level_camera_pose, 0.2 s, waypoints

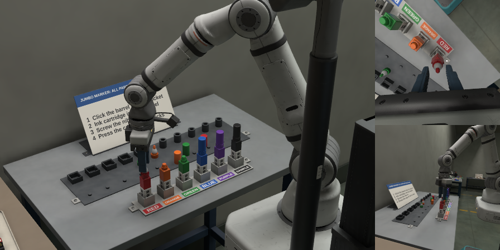R -128 899 1364, 0 100 0, -11 0 -99, 34. Base. Camera 1036, 0 49 87, 100 1 0
R468725591500600500489500401034 B500500500

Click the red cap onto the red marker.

R470714594500600500495500400034
